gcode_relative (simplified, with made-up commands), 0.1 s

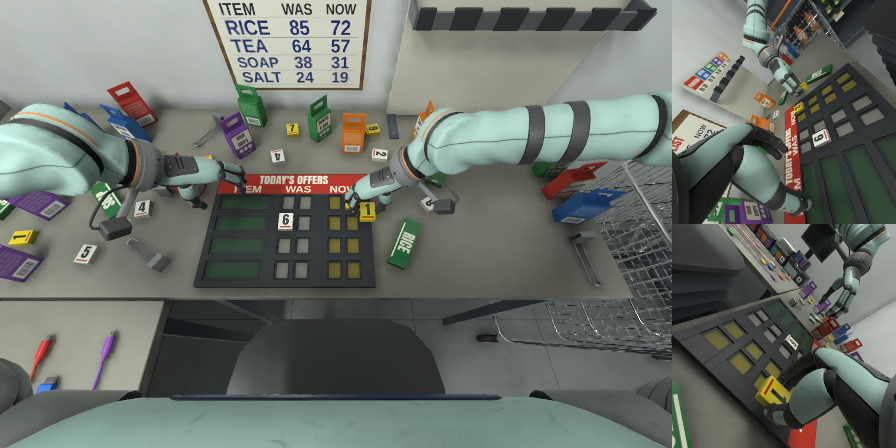R 394 -62 62, 1 0 -100, 2 100 0, 25, tips 13 20 104, 18 56 105, 3 57 105. L 384 199 128, 13 1 -99, -47 88 -6, 57, tips 13 -4 105, 17 -73 105, 3 -74 105. Base. Head 0 54. Camera 142 1 501, 45 0 -89, 0 -100 0

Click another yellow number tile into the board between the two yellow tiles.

T1 G91 G1 X-14.9 Y8.2 Z-2.3 A-0.2 B0.1 C0.4 S9.9
T2 G91 G1 X-1.2 Y29.8 Z0.1 A-0.1 B0.4 C7.8 S56.4
